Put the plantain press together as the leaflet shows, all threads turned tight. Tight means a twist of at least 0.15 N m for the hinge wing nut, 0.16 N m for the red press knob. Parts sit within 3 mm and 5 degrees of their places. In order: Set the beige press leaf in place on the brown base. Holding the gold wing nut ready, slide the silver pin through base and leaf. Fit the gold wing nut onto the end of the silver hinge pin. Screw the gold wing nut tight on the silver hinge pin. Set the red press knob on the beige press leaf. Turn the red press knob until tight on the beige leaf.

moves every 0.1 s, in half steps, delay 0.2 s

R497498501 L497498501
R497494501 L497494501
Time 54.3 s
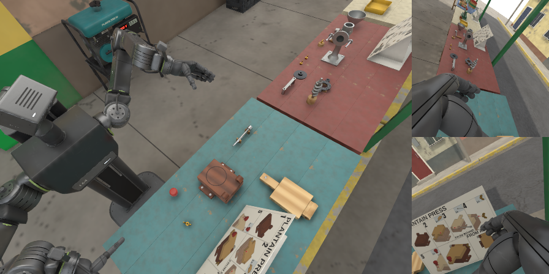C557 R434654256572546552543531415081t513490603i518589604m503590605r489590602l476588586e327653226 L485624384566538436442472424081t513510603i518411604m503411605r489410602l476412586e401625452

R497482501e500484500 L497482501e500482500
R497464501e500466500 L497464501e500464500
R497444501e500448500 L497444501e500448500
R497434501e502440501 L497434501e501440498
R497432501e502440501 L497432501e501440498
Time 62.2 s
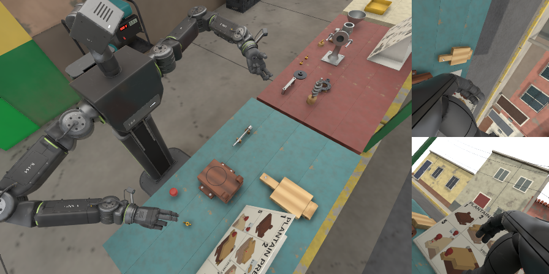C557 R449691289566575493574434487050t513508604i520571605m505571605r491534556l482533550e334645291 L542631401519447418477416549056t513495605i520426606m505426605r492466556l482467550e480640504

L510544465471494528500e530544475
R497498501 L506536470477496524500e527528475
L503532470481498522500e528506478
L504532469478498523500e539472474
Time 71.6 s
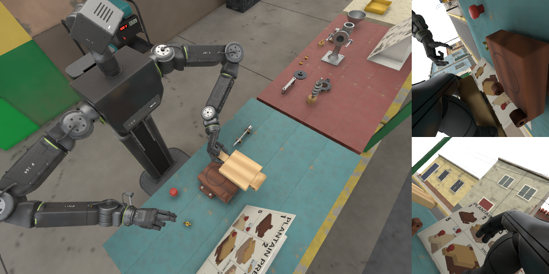C557 R448692289566574492574433491050t513508604i520571605m505571605r491534556l482533550e334645291 L496703352569535436569499573030t514484605i521441605m506441606r491464547l482465543e513655458

L397516506
L440508504498504499500
hold
hold
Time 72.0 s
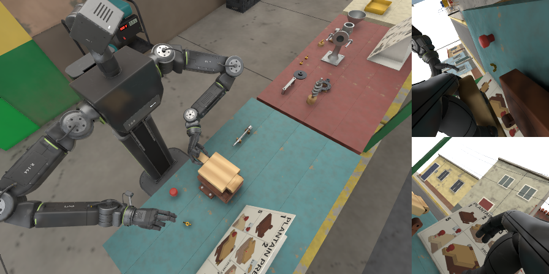C557 R448692289566574492574433491050t513508604i520571605m505571605r491534556l482533550e334645292 L476707352567535435570499571030t514484605i521441605m506441606r491464547l482465543e513663448

hold
L498498504499500497500
hold
hold
hold
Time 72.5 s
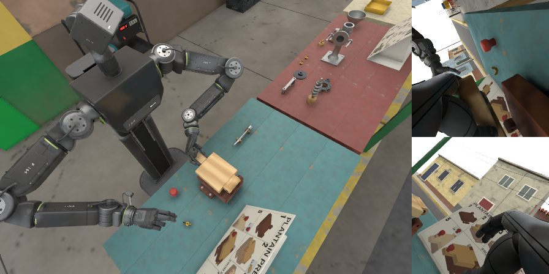C557 R448692289566574492574433491050t513508604i520571605m505571605r491534556l482533550e334645292 L475707352566535434571499571030t514484605i521441605m506441606r491464547l482465543e512665447

L499506502496500500500
L497514501495498502500
L497520501
L499522502
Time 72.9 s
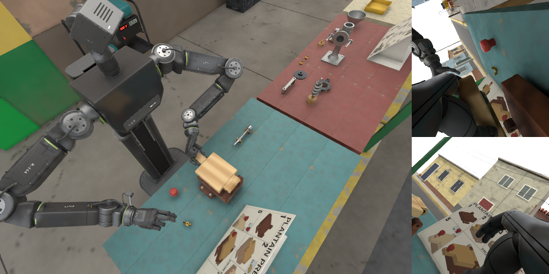C557 R448692289566574492574433491050t513508604i520571605m505571605r491534556l482533550e334645292 L474708352566535434571500571030t514484605i521441605m506441606r491464547l482465543e512666447

L499522502
L498522504
L498522504
L498522504
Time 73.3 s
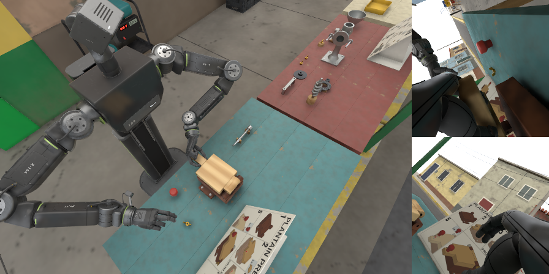C557 R448692289566574492574433491050t513508604i520571605m505571605r491534556l482533550e334645291 L474711352567535434570501571030t514484605i521441605m506441606r491464547l482465543e511668447

L499522502
L499520502
L499514502
hold
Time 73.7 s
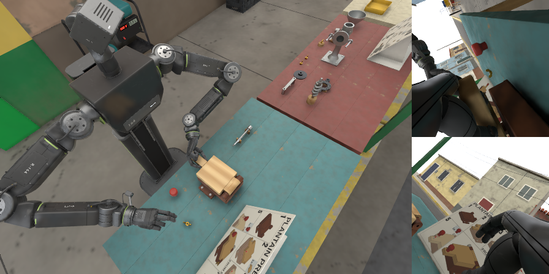C557 R448692289566574492574433491050t513508604i520571605m505571605r491534556l482533550e334645291 L474716352567535434570501571030t514484605i521441605m506441606r491464547l482465543e510670447

hold
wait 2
Rt500506500i500495500m500495500 L498498504500500500500t498484496i498508498m500508497
Lt499500500i500501500m500501500
Ri500495500m500495500 Lt500501500i500499500m500499500
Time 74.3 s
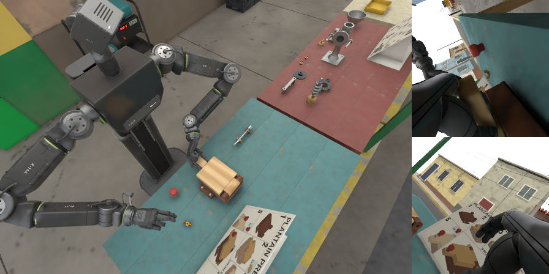C557 R448692289566574492574433491050t513508604i520571605m505571605r491534556l482533550e334645292 L474717352567535434570501571030t514484605i521441605m506441606r491464547l482465543e510671446

Rt500504500i500498500m500498500 L499500502498500499500t500501500i500498500m500498500
Rt501517497i500491499m500492498r500500498l500500498 Lt500501500i500498500m500498500
Rt500504500i500497500m500498500r500501500l500500499 Lt500502500i500498500m500498500
Rt501516496i499491498m500491498r500500498l500500499 Lt500507500i500493500m500492500r500502502l500501503
